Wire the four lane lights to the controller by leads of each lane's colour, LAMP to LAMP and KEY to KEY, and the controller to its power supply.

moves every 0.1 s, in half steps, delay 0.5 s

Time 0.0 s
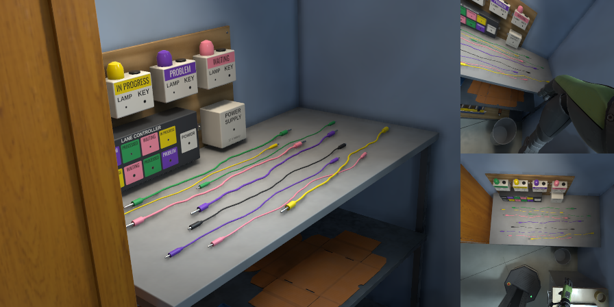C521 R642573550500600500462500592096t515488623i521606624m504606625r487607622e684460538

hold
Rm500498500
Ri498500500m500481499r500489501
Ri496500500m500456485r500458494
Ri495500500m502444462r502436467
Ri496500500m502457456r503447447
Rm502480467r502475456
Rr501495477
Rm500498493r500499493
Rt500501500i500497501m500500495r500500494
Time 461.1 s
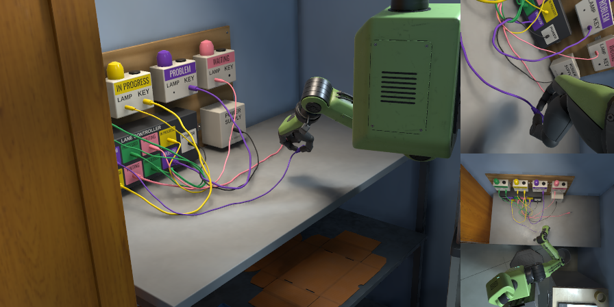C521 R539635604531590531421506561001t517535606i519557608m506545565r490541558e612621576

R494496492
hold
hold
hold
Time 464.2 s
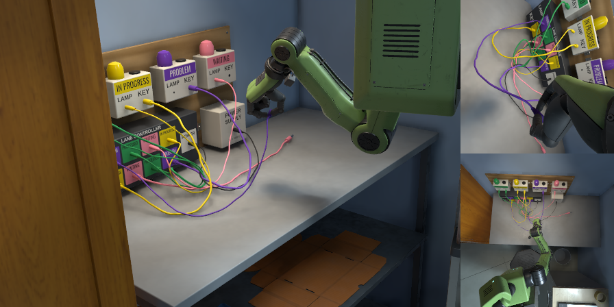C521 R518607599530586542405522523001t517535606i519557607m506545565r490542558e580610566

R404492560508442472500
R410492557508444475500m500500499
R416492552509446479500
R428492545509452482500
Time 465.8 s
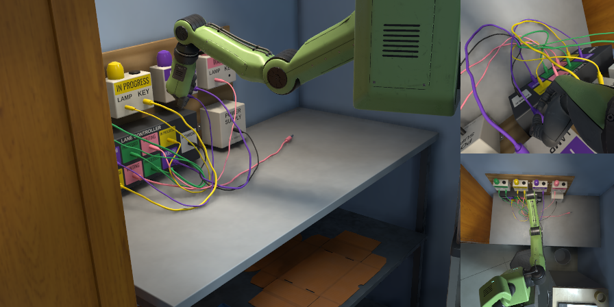C521 R465602635502564577454569444001t517535607i519557608m506545562r490543556e530574577

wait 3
R495500504
R492500506
R489500509499500498500
R489500509
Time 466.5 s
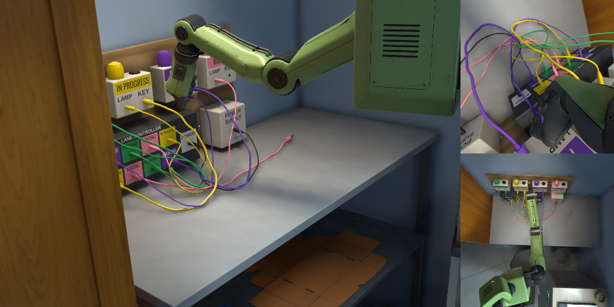C521 R465602635502563577453569445001t517535607i519556608m506545564r490543557e530575577

R491500508
R492500506
R494500505
R495500504500500500500
R495500504
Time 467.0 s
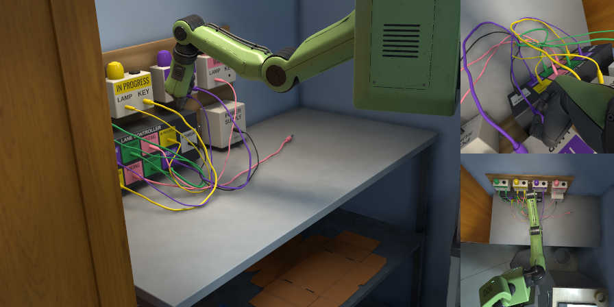C521 R463602636502564577454569444001t517535607i519556608m506545564r490543557e529572578

hold
R496498501
R496500501
hold
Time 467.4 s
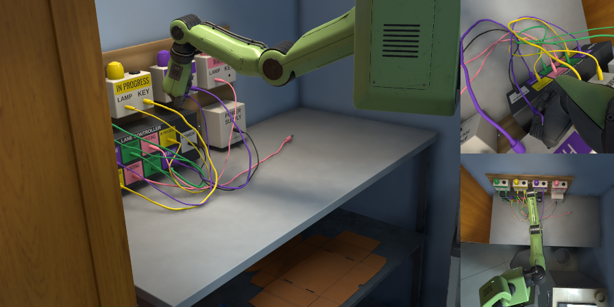C521 R462602638502564577454569444001t517535607i519556608m506545564r490543557e528569578

R498500501
hold
R500500500500500500500
R499498498
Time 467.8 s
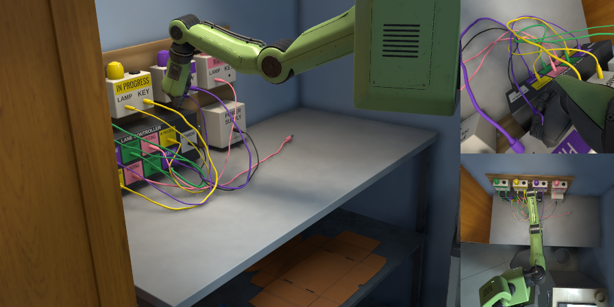C521 R461602638502564577454569444001t517535607i519556608m506545564r490543557e527568579

R497496497
R496494495
R495492494
R495494497500500500500
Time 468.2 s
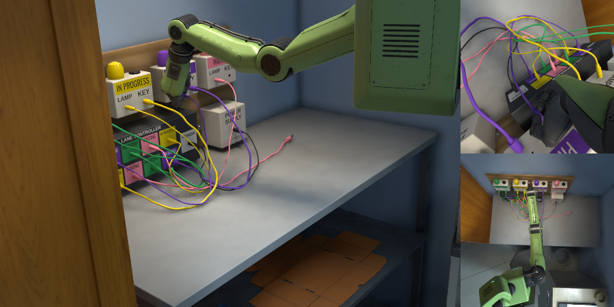C521 R461602639502564577454569444001t517535607i519556608m506545564r490543557e527567579

hold
R500498500500500500500
hold
R500500500
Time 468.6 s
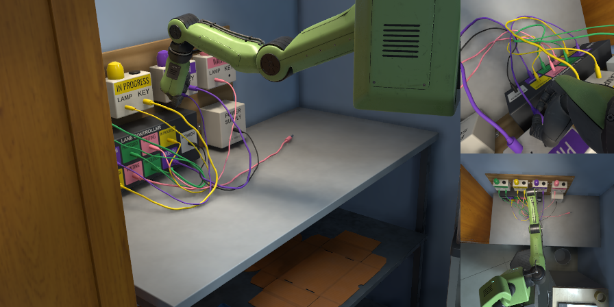C521 R460602638502564577454568444001t517535607i519556608m506545564r490543557e526567579

hold
Rt500505498i501495497m500500501r500499501
Rt500509496i501492495
Rt501512494i502489493
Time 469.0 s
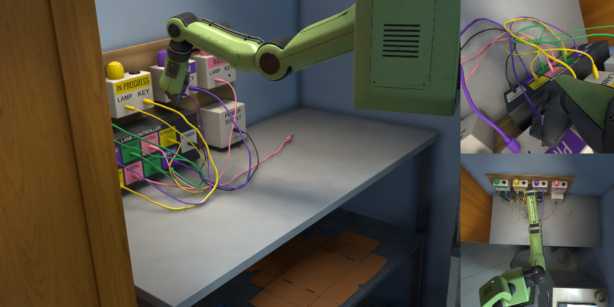C521 R460601638502565576454568443001t517535607i519556608m506545564r490543557e526566579

R498500501m500500499r500501499
R495500504m500500498
hold
R493498504t501515492i503487491r500500499
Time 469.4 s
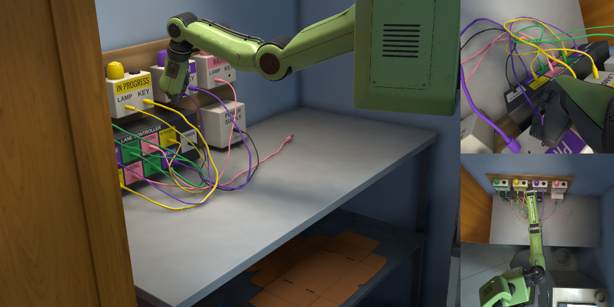C521 R460601638502565576454568443001t517535607i519556608m506545565r490543557e526566579

R493500504t502517490i503485490
R492500506501500502500t502520488i504483488
Rt502522486i504481487
Rt502524484i504480485
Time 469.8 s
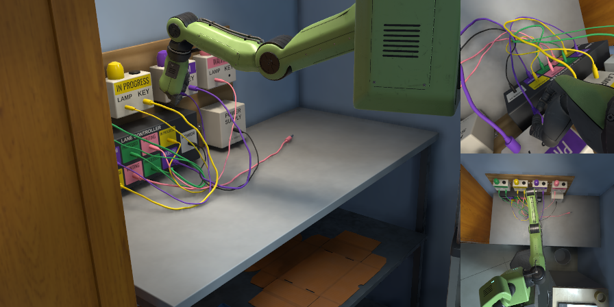C521 R460601638502565576454568443001t517535607i519556607m506545564r490543557e526566579

Rt503525482i505479484
Rt502525482
hold
hold
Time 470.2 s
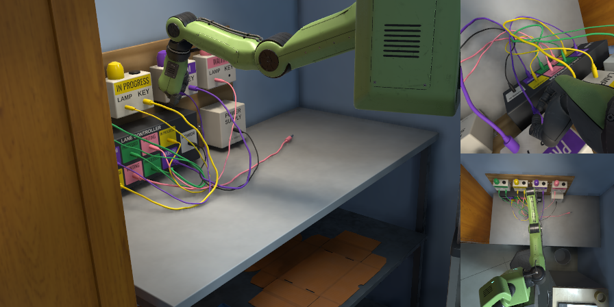C521 R459601638501565576453568443001t518535607i519556607m506545563r490543556e525565579

R495500504501498502500
R493500504505496503500
R491498505507496505500
R490500506507496505500
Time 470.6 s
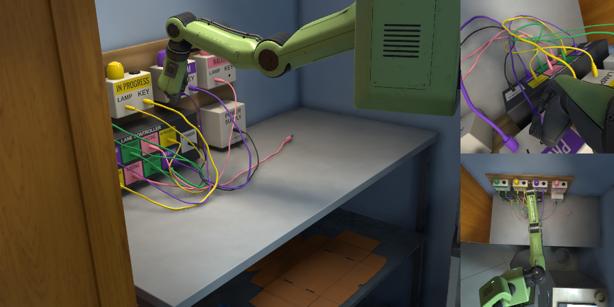C521 R459601639501564576453568443000t518535607i519556607m506545563r490543556e525564579

R491500508507496505500
R489498509507496505500
R488500510
R486500512501498502500t501526481i505480486
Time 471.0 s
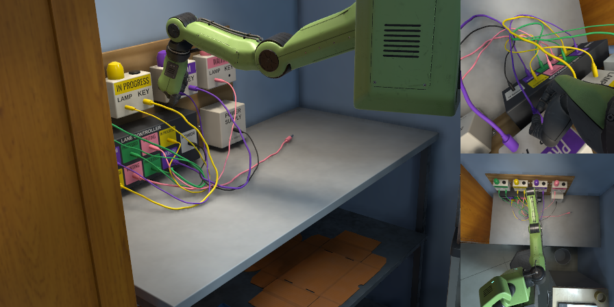C521 R458601639500563577453568444000t518535607i519556607m506545563r490543556e526565579

R485500513
R487504513
R490508513t503523483i503484491
R494510508t503518489i503486493
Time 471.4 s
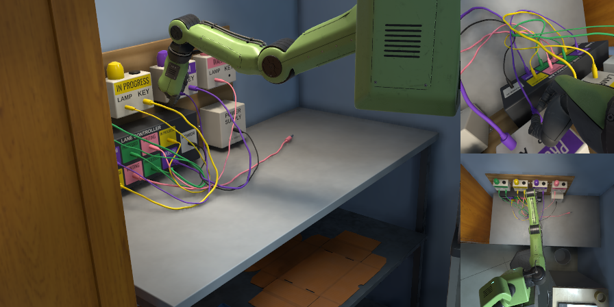C521 R458601639496560580453569445000t519535608i519556606m506545563r490543556e527568578

Rt503517490i503486492
R501508507t503518488i503484490
R502508509t503519487
Ri504483489
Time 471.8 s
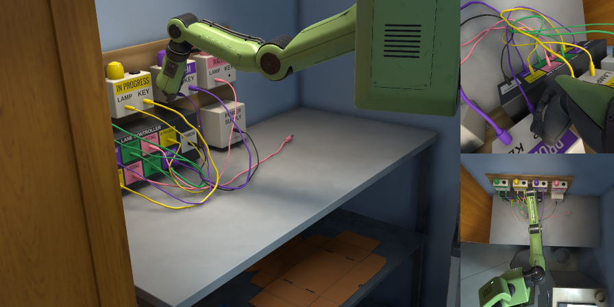C521 R456599640494559580452569446000t518540604i520551603m506545563r490543556e526566579

Rt504520486i504483488
Ri504482488
hold
hold
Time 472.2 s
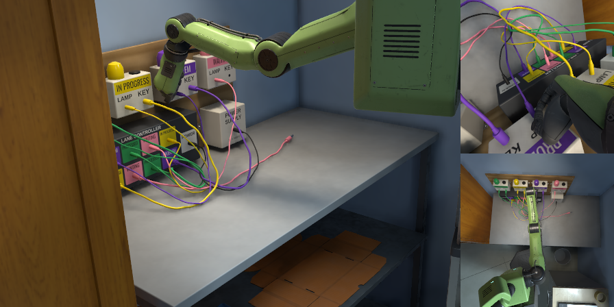C521 R455600640494560580453569445000t518542604i520551604m506545563r490543556e525564579

Rt504520486
Rt502513491i502489493m500500502r500499502
Rt501500500i500502500m500500504r500499504
R501510507t500489503i498512503m500499509r500498509
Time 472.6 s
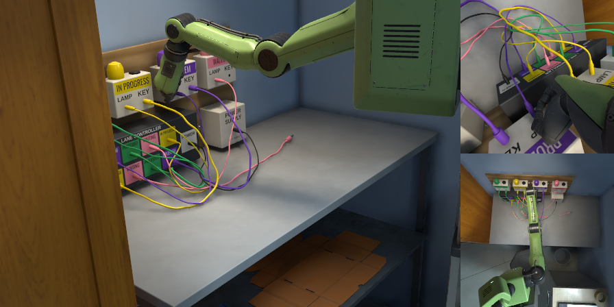C521 R455600641494560580453569445000t518542604i520551605m506545563r490543556e525565579

Rt500488503i498513503m500499509r500498507
Rt500488504r500499506
Rt500494501r500500505
Rm500500501r500500506
R501508510t500500499
R505508506r499500507
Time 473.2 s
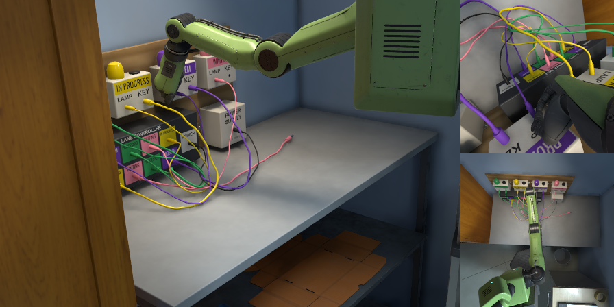C521 R455600640494559580453569445000t517541604i520553605m507544567r490542558e525565579

R511510504499504498500r499500508
R514510501r499500508
R516504494499506498500r500500506
R518502490
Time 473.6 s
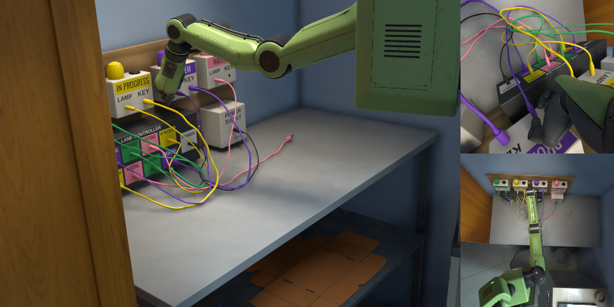C521 R455600640493559580453569445009t517529607i518564608m507543574r490541562e526565579

R518500487499504498500r501500497
R518502487r500500495
R517500489500502500500r500500495
R512502493500502500500r500500497
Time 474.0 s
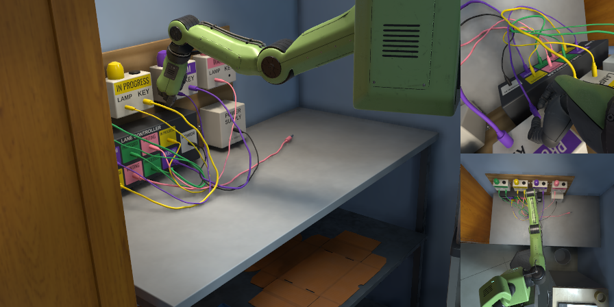C521 R456601640494559580452569446008t517530607i518564608m507543574r489540569e527568578

hold
hold
hold
Rt500505500i500495500
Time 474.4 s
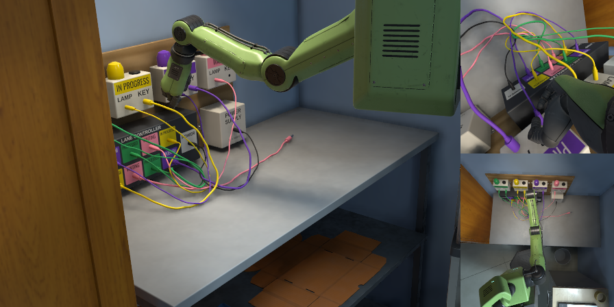C521 R460601638496560580451569446008t517530606i518564608m507543574r490540569e529573577

hold
Ri500495500
Ri500495500
Rt500501500i500495500
Rt500501500i500495500
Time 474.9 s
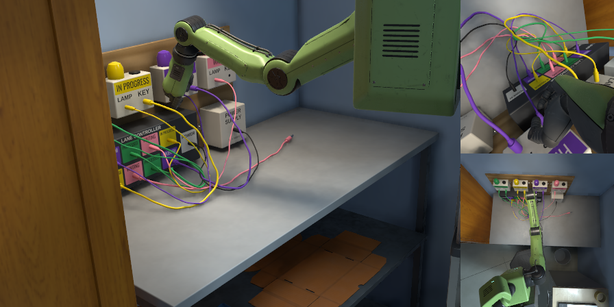C521 R461601637497560580451569447008t517530606i518564608m507543574r490540566e530575577

Rt500502500i500495500
Rt500503500i500499500
Rt500499499i500499499
Rt501506496i502493495m500500499r500500498
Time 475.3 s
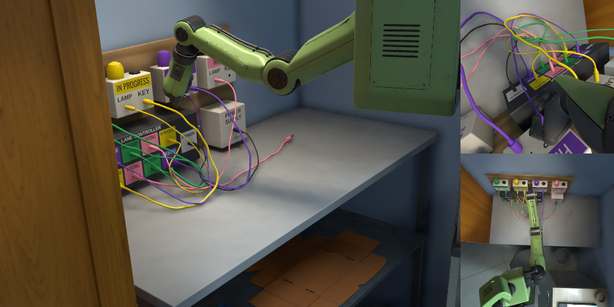C521 R461601637497560580451569447001t517535607i518558608m507543574r490540566e530575577

Rt502512492i503486491m500500497r500500497
Rt503518489i504483488
Ri503482488m500500497r500500497
Rt502514492i503485491m500500497r500500497
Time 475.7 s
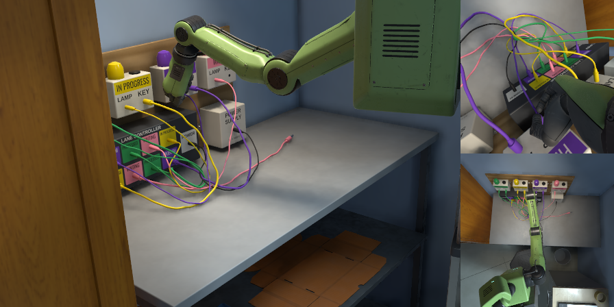C521 R461601636497560580451569447000t517536607i519555609m507543574r490540566e530575577

Rt501510495i502489494m500500497
Rt501509495i502490494m500500497r500500497
Rm500500497
Rm500500497r500501497
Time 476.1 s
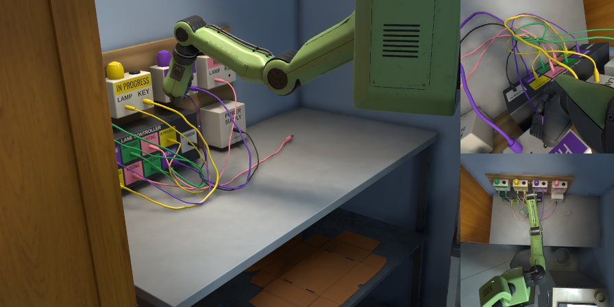C521 R461601637497560580451569447000t517536606i519554608m507543572r490541564e530575577

R498498501m500500497r500501497
R495498504t501511494i502489493m500500497
R493498504t502513493i503488492m500501498r500501498
R491498508t502514492i503486491
R489500509t502516491i502485490m500501499r500501499
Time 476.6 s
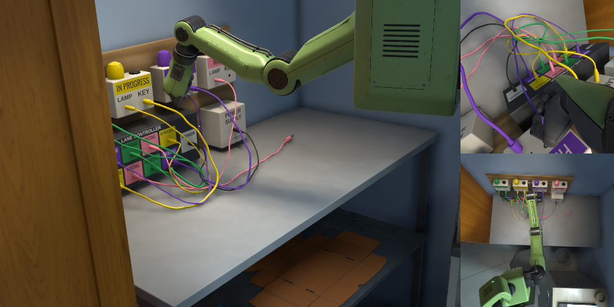C521 R462601636497560580451569447000t517536607i519554609m507543567r490541560e530575577

R488498510t502517490i504484488
R485498510t502518490i504483488r500501500
R485498510
R483496511501500502500
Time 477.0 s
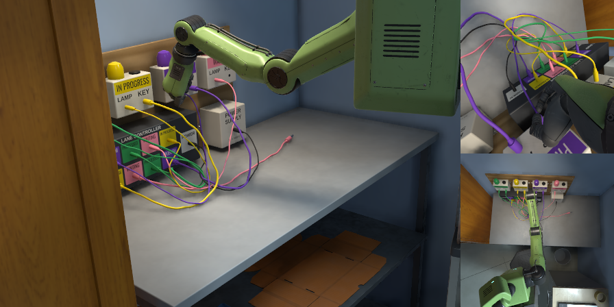C521 R461601637497560580451569447000t518536607i520553609m507544564r490542557e530574577

hold
hold
R486498512
hold
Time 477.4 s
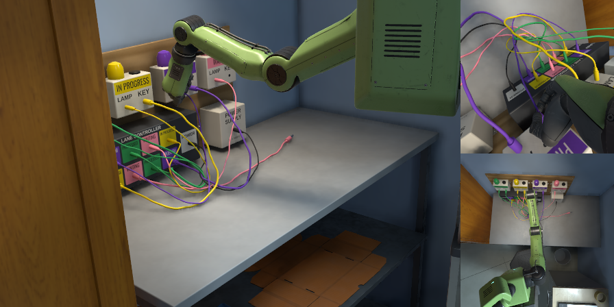C521 R461601637497560580451569446000t518537605i519552607m507545563r490543556e529573577

hold
R482498513
hold
R482498513
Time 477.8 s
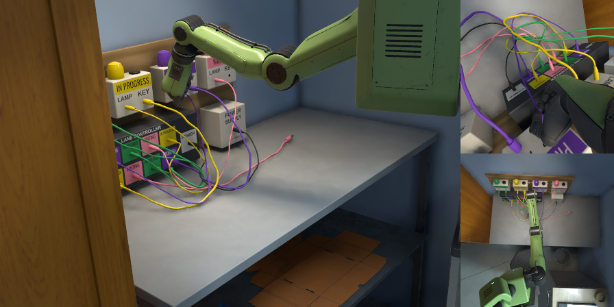C521 R461601637497561580451568446000t519538604i519552607m507545563r490543556e529572577

hold
hold
R482496515
R480494517
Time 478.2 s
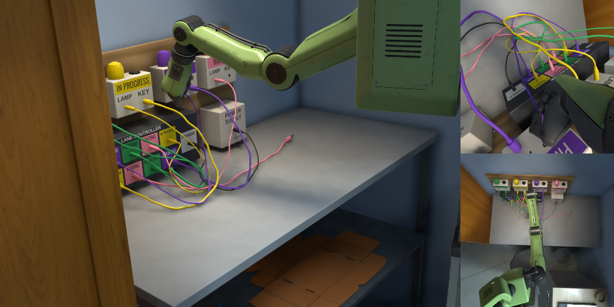C521 R461601637497560580451569446000t519538604i519552607m507545563r490543556e529572578

hold
hold
hold
hold
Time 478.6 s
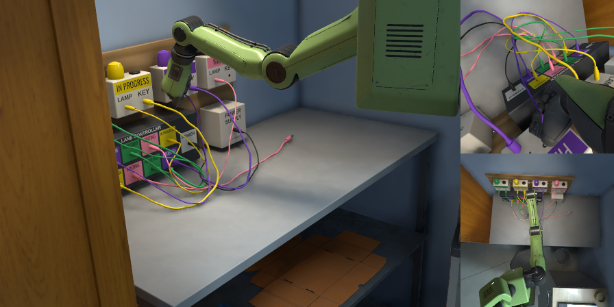C521 R460602637497561580451568446000t519538604i519552607m507545563r490543556e528572578

R491494505t500515493i503486490m500500501
R498496501t499505498i501497496m500499505r500498504
R498496501t499494501i499510499m499501507r500497507
R497494500t498490503i498514500m499499510r500499506
R498488488t498488504i498514501r500499506
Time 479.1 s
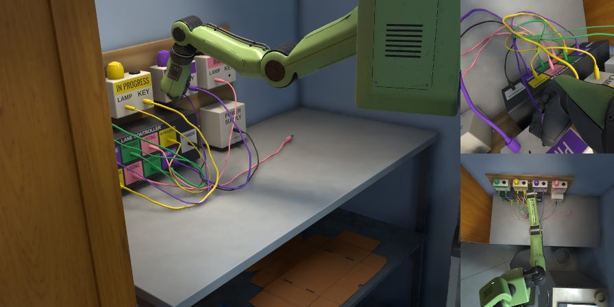C521 R460602638497561579451568446000t519538604i519552607m507545563r490543556e528571578

R502482475497500500500t499492502r500499504
R501472467t500497499i500502500r500499503
R498466463497498503500t500500499i500499500
R495468465497498503500
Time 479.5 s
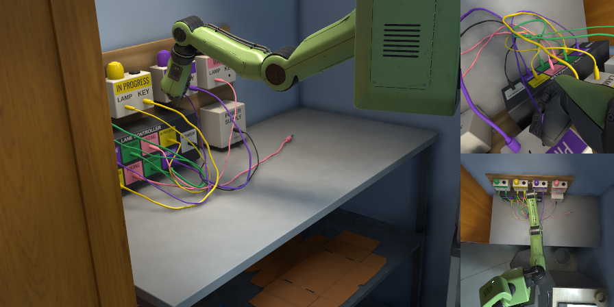C521 R460601638497560580451569446000t519538604i519554607m507544565r490542558e529572578

R494474471
R497484484498500501500
R499494493
hold
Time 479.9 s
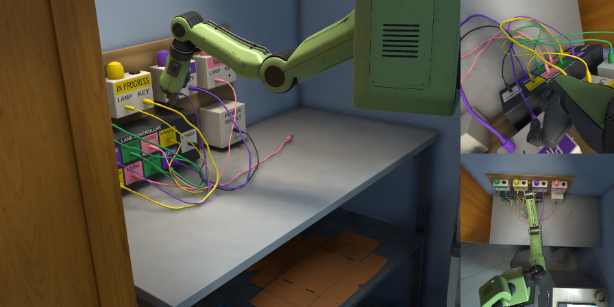C521 R459598635496561579451568446014t517526608i517568608m506543574r490540565e528573576

R499500498
hold
hold
hold
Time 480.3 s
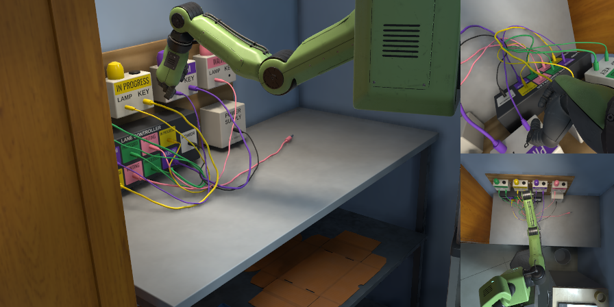C521 R459592628494562578450566444013t517527607i517567608m506543574r490540566e527574574

R499498498
hold
hold
hold
R515496496497512505500t500498500i500502500
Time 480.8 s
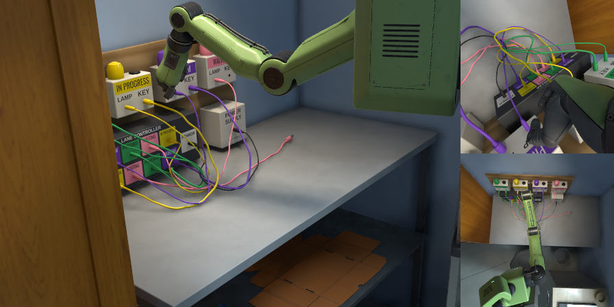C521 R459592628494562578450566444013t517527607i517567608m506543574r490540566e527574574

R532492491495526512500
R545488488494536518500
R554486486494542521500
R564484483492546525500
R571484482492550528500
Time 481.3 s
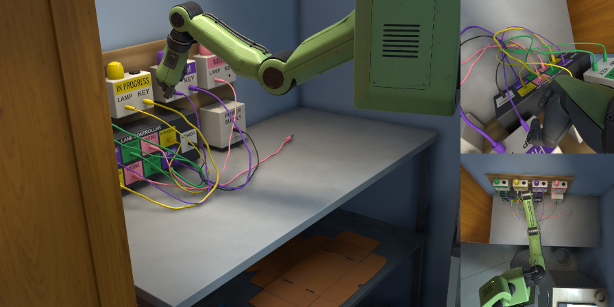C521 R458592627494562578450566444013t517527607i517567608m506543574r490540566e527574574

R574482480492552531500
R577480480492552531500
R579480478491550533500
R580480480493550535500
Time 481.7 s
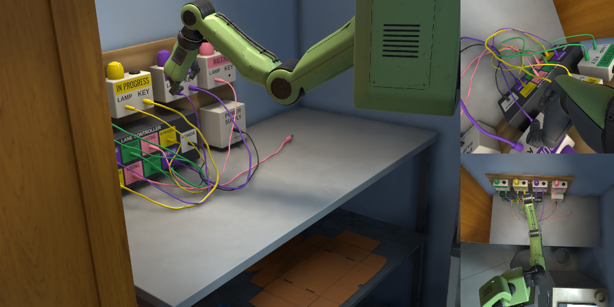C521 R467590625505566575430556455016t517525607i517569608m506543574r490540566e533581573

R581480479494548536500
R583480477495546538500
R577482477497542537500
R571482479497538534500
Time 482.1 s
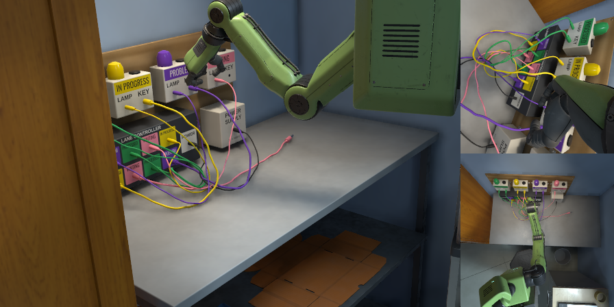C521 R483586620516572567408536483016t517525607i517569608m506543574r490540566e543590574

R563484481497532531500
R554486483499526527500
R542490485500520521500
R532492489500514516500
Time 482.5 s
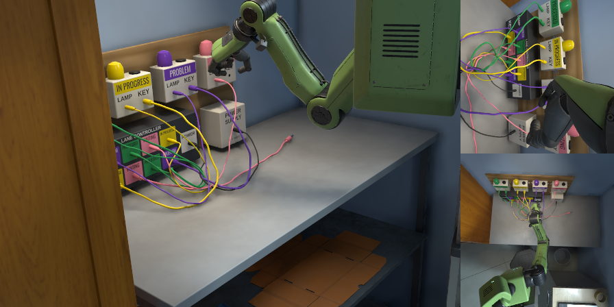C521 R500582615517580558402510516016t517525607i517569608m506543574r490540566e558597577

R518496493499508508500
hold
hold
R498500501
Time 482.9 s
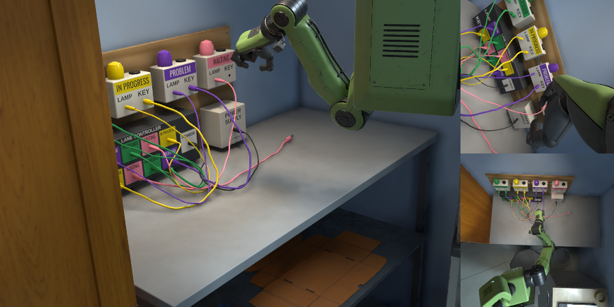C521 R514579611511584553408487538016t517525607i517569608m506543574r490540566e572600581

hold
hold
B500500504
B500500516
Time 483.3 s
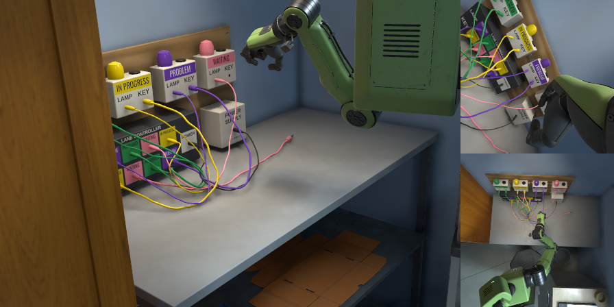C521 R518578609507585552413480544016t517525607i517569608m506543574r490540566e577600583

B500500533
B500500550
R496500498 B500500562
B500500568
